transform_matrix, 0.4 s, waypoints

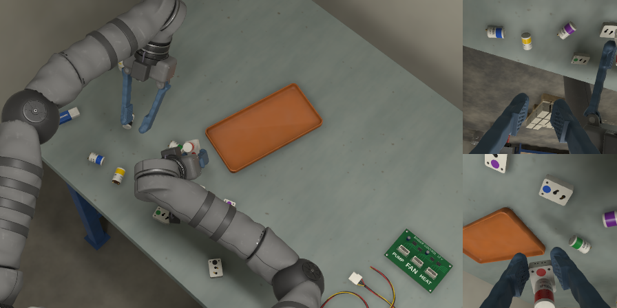R 571 99 925, 60 -4 -80, -41 84 -35, 27. L 563 225 1028, -59 1 -81, -10 -99 6, 27. Camera -64 -191 2473, 40 13 -91, 37 -93 3
right matrix: -0.685 -0.410 0.603 0.571 -0.540 0.841 -0.042 0.099 -0.490 -0.354 -0.797 0.925; gripper: 0.027
left matrix: 0.804 -0.100 -0.586 0.563 -0.117 -0.993 0.009 0.225 -0.583 0.061 -0.810 1.028; gripper: 0.027

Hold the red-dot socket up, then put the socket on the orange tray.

right matrix: -0.611 -0.749 0.258 0.650 -0.768 0.639 0.039 0.048 -0.194 -0.174 -0.965 0.905; gripper: 0.000
left matrix: 0.802 -0.102 -0.588 0.562 -0.116 -0.993 0.014 0.226 -0.585 0.057 -0.809 1.028
